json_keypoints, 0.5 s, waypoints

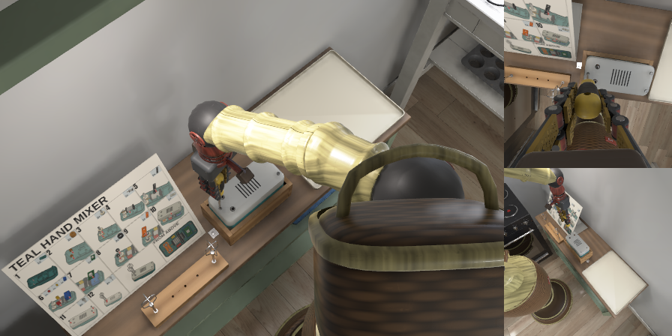R 438 259 305, 2 2 -100, 54 -84 -1, 31. Base. Camera -38 339 1439, 39 -13 -91, -33 -94 -1
{"arm": {"points": [435.8, 257.2, 425.0, 424.0, 280.6, 305.1, 451.4, 238.0, 304.9]}, "base": [0.0, 0.0, 0.000]}

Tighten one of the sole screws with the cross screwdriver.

{"arm": {"points": [435.6, 263.7, 422.2, 449.7, 280.8, 302.5, 426.5, 246.8, 302.0]}, "base": [-0.1, -0.1, 0.000]}
